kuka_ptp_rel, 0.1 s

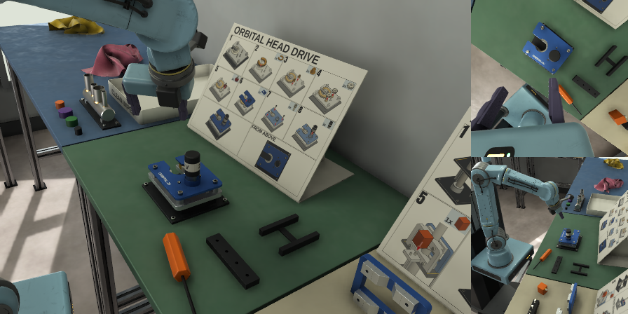R joints -43 -4 -22 115 1 59 118, 411 177 226, 21 34 -91, 85 -52 0, 72. Torso joints 423. Base. Camera 221 -458 542, 36 77 -52, 92 -40 5

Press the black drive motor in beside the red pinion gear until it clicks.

END
